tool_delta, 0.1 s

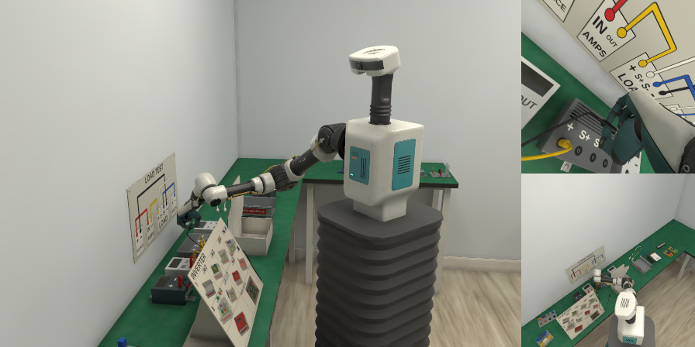R -291 782 1786, 15 97 20, -97 11 22, 0, tips 19 35 106, 19 56 108, 6 45 62, -10 43 56, -22 42 51. Base. Camera 920, 0 30 96, 100 1 0

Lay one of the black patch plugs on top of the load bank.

R505519541488505506500t501515492i503486490m500500500r500500501l500500500 B500500500
